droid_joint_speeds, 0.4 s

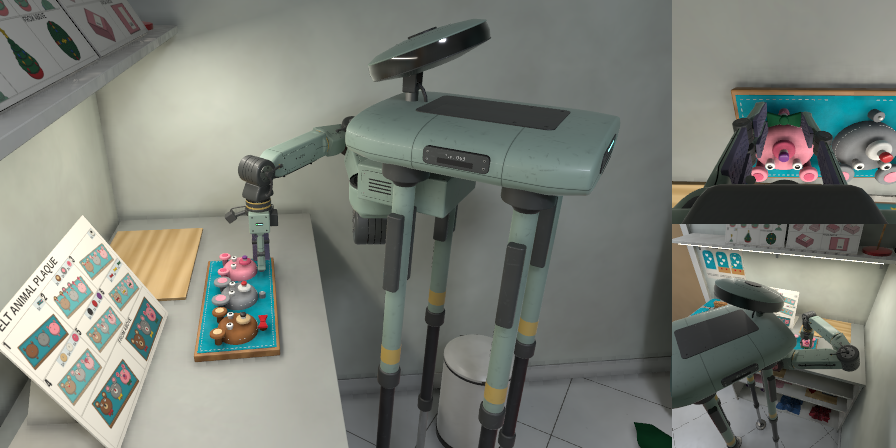R joints 57 106 -76 139 -69 86 44, 514 86 55, 0 0 -100, -64 77 0, 43. Torso joints 603. Base. Camera -307 1060 752, 47 -77 -43, -85 -52 1

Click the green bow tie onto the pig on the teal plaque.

[0.03, 0.03, 0.11, -0.01, 0.09, 0.04, -0.02, 0.66, 0.000, 0.000, 0.000, 0.000]
